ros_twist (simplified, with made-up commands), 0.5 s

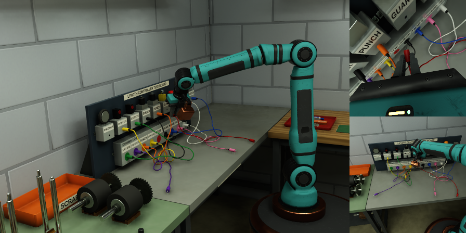R 591 325 190, 50 -16 -85, -35 -94 -3, 13. Camera -695 1761 668, 64 -72 -25, -75 -65 -5

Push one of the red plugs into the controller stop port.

twist: {linear: {x: 0.024, y: 0.052, z: -0.195}, angular: {x: 0.01, y: 0.00, z: 0.84}}
gripper: {position: 0.000}
